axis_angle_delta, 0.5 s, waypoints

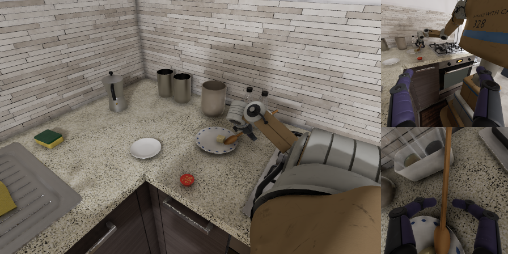R 287 -800 32, 5 -67 -74, -90 30 -33, 28, tips 0 -23 131, 0 22 130. L 341 75 211, -45 -88 -13, -89 44 7, 126, tips 0 75 146, 0 -74 147. Camera 67 -74 566, 47 -67 -58, -82 -58 0

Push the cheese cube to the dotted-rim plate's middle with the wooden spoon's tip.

right position: 0.0 -0.3 -0.2; rotation: -0.54 -0.77 0.34 0.4; gripper: 1.7; thumb: 0.0 0.7 -0.1; index: 0.0 -0.5 0.0
left position: 0.0 0.0 0.0
